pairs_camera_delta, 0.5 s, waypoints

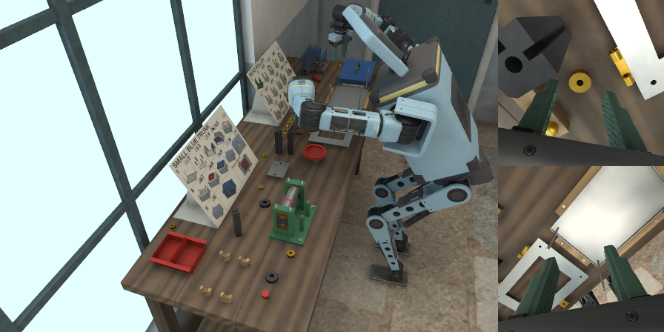R 443 -538 1953, 7 78 62, 83 -39 39, 50. L 241 -197 1875, 7 78 62, 39 55 -74, 48. Base. Camera 1083, -7 -78 -62

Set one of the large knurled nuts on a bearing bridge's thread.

R: position x=+0 y=+0 z=+0 | L: position x=+2 y=+29 z=+24 rotation rx=+0.1 ry=+0.0 rz=+0.1 | base forward=+0 left=+0 turn_left=+0.0
